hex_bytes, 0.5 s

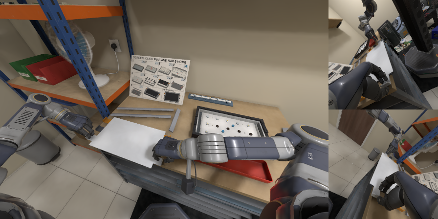R -8 460 196, -12 99 10, -91 -15 39, 15, tips 15 32 125, 24 62 126, 6 62 125, -10 40 66, -21 39 60. L -401 487 329, 17 99 2, -96 16 22, 15, tips 15 -32 124, 23 -61 125, 6 -62 125, -10 -40 66, -22 -39 60. Base. Camera 512, 0 68 73, 100 0 0

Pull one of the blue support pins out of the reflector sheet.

7E97E980B800800800D788008008008008008008008008008008008008008008007F87E78027E07E97E9D92800800800800800800800800800800800800800800800800800800
